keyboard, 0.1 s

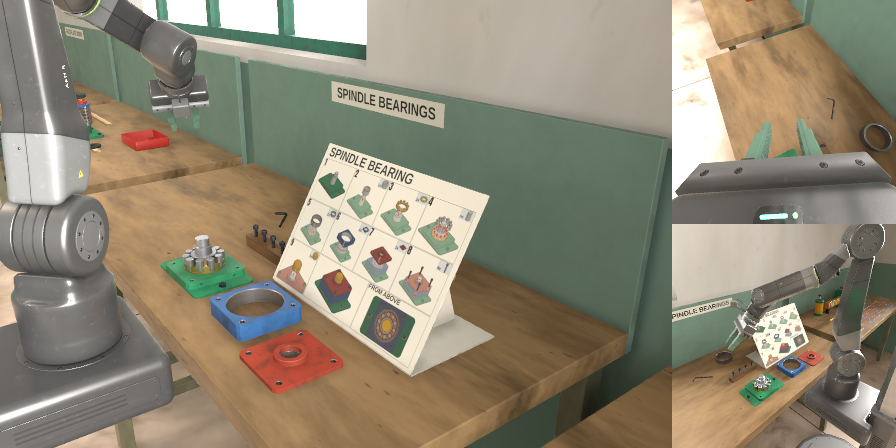R -324 279 1306, -11 74 66, 97 -5 23, 36. Base. Camera 576, -1 37 93, 100 2 0

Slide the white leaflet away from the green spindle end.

> d8 r5 s1 i1 e5 l1
